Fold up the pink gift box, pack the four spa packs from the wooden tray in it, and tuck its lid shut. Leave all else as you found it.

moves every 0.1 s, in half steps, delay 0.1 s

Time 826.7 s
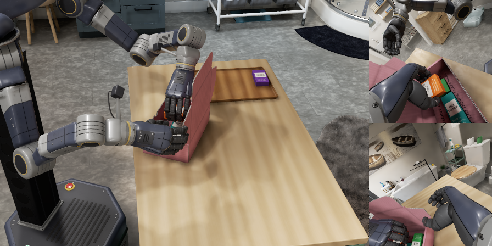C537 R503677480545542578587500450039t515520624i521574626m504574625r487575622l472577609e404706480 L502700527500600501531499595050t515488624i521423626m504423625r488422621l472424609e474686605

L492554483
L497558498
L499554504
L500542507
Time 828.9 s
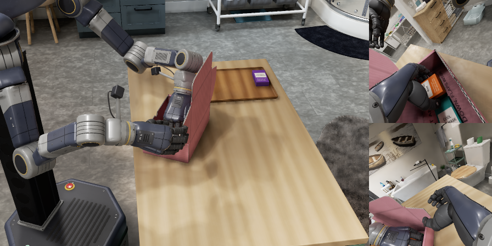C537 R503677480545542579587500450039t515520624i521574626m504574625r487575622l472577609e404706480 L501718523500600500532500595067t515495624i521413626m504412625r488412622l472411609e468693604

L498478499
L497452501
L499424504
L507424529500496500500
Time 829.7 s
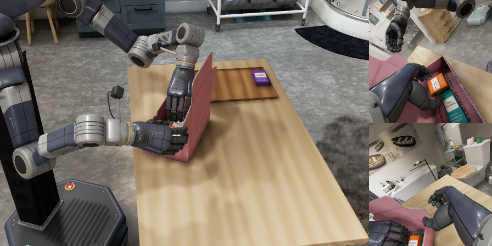C537 R503677480545542579587500450039t515520624i521574626m504574625r487575622l472577609e404706480 L504700534501600500524500597067t515495624i521413626m504412625r488412621l472411609e472689608

L532496605502468501500
L529500598500466500500
L527502590500466500500
L523502577500468500500
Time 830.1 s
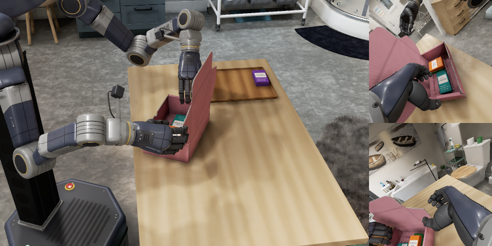C537 R503677480545542579587500450039t515520624i521574626m504574625r487575622l472577609e404706480 L511699556501600500501500600067t515495624i521413626m504412625r488412621l472411609e468695620

L517502566502470501500
L511502555502470501500
L509504549500468500500
L509504544500468500500
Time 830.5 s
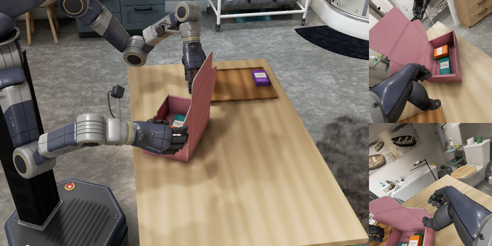C537 R503677480545543579587500450039t515520624i521574626m504574625r487575622l472577609e404706480 L515700572500600500474500597067t515495624i521413626m504412625r488412621l472411609e462700627

L510504543500470500500
L511504541501470498500
L515506539501468498500
L522504539500468500500
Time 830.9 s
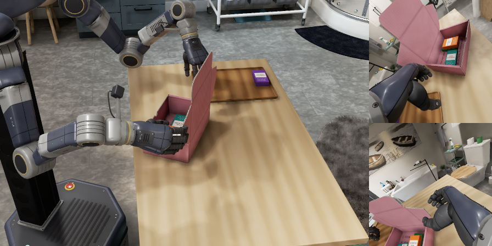C537 R503677480545543578587500450039t515520624i521574626m504574625r487575622l472577609e404706480 L518701580500600500455500589067t515495624i521413626m504412625r488412621l472411609e459702629

L529504540500470500500
L536504540500470500500
L546502540500468500500
L556502542500466500500
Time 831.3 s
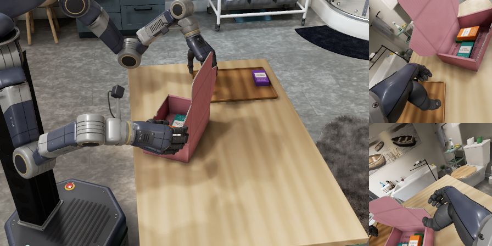C537 R503677480545543578587500450039t515520624i521574626m504574625r487575622l472577609e404706480 L524702589500600500435500576067t515495624i521413626m504412625r488412621l472411609e457703630

L564502542501466498500
L572502540501464498500
L576502538500464500500
L580502538500464500500
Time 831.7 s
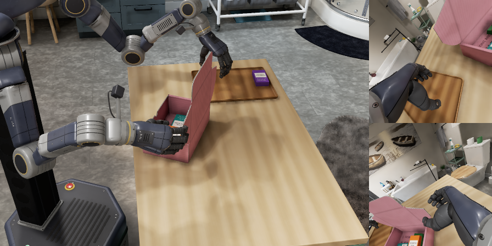C537 R503677480545543578587500450039t515520624i521574626m504574625r487575622l472577609e404706480 L538703598500600500417500556067t515495624i521413626m504412625r488412621l472411609e461700631

L583502538501462498500
L584502536501464498500e536462500
L582500535501466498500e539456499
L579500533501466498500
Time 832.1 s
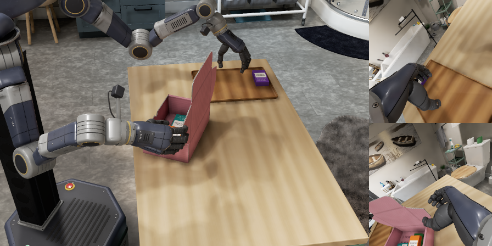C537 R503677480545543578587500450039t515520624i521574626m504574625r487575622l472577609e404706480 L557704606499600500405499531067t515495624i521413626m504412625r488412621l472411609e469693631

L577500529501468498500
L571500527501472498500
L564500523499474497500
L553500521499478497500
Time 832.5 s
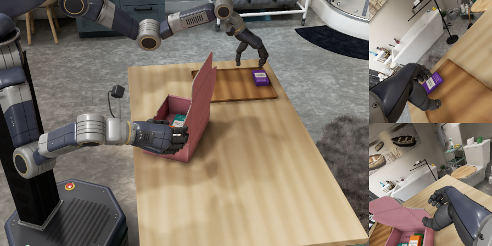C537 R503677480545543578587500450039t515520624i521574626m504574625r487575622l472577609e404706480 L574704614499600500400499508067t515495624i521413626m504412625r488412621l472411609e477682629

L544500517501482498500
L527498510501488498500
L508498503
hold
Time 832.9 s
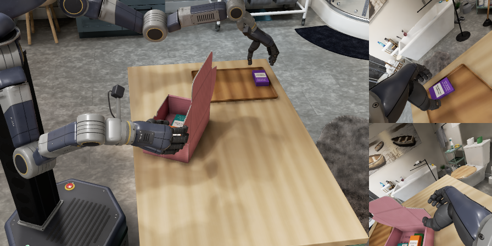C537 R503677480545543578587500450039t515520624i521574626m504574625r487575622l472577609e404706480 L584704617499600500400499494067t515495624i521413626m504412625r488412621l472411609e482672626

hold
hold
hold
L500526500
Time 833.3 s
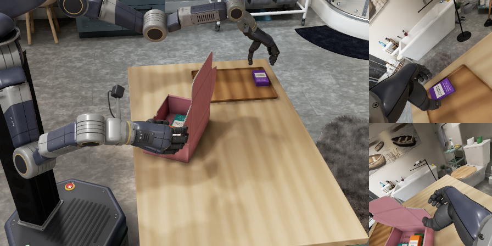C537 R503677480545543578587500450039t515520624i521574626m504574625r487575622l472577609e404706480 L584705617500600500400500494067t515495624i521413626m504412625r488412621l472411609e482672626

L501552498
L498560499
L498552499
L498542499
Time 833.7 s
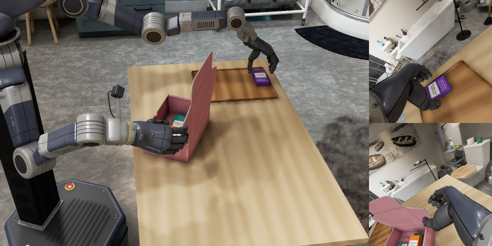C537 R503677480545543578587500450039t515520624i521574626m504574625r487575622l472577609e404706480 L584716617500600500400500494067t515495624i521413626m504412625r488412621l472411609e481675625

L497530501
L497516501
hold
L496498499
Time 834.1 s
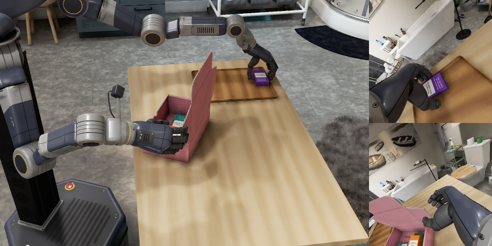C537 R503677480545543578587500450039t515520624i521574626m504574625r487575622l472577609e404706480 L585721617500600500400500494067t515495624i521413626m504412625r488412621l472411609e481676624

hold
Li499500500
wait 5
Lt500494500i500504500m500505500r500505500l500503500
Ll500503500
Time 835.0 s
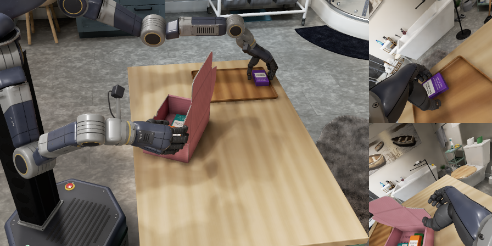C537 R503677480545543578587500450039t515520624i521574626m504574625r487575622l472577609e404706480 L584721617500600500400500494067t515494624i521412626m504412625r488412622l472411609e481676624

L494498501t500494500i500504500m500505500r500505500l500502500
Lt500495500i500505500m501500500r500505500l500498499
Lt500496500m500499500r500505500l499497498
Lt499496500i500505500r500505500l499494498
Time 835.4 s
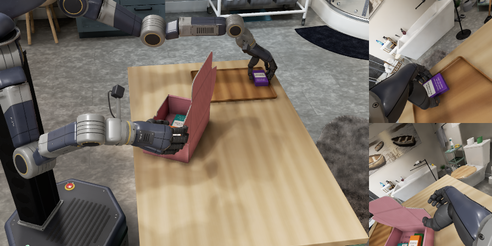C537 R503677480545543578587500450039t515520624i521574626m504574625r487575622l472577609e404706480 L584721617500600500400500494055t516487624i521418626m504416625r488419622l474418611e480677625

Lt499496500i501500500r500505500l499492498
Lt500496500r500505500
Lt500499500i500501500m500501500r499500500
Lt500495500i500504500m500502500
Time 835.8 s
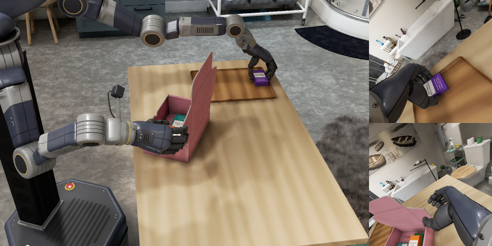C537 R503677480545543578587500450039t515520624i521574626m504574625r487575622l472577609e404706480 L584721617500600500400500494053t515484624i521418626m504415625r488423622l473411609e480677625

Lt500490499i500506500m500503500
Lr501502500
Lt500490498i500507499m500504499
Li500508499r501504499
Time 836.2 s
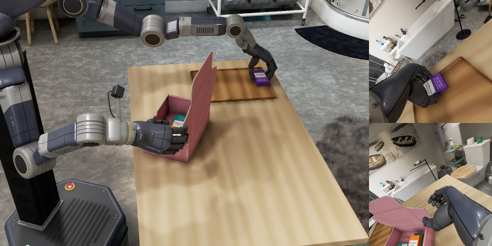C537 R503677480545543578587500450039t515520624i521574626m504574625r487575622l472577609e404706480 L584721617500600500400500494048t516481624i521420626m504418625r487421622l472410609e480677625

Li500509499m500503500
hold
Lt500490498i499507499r500503500
hold
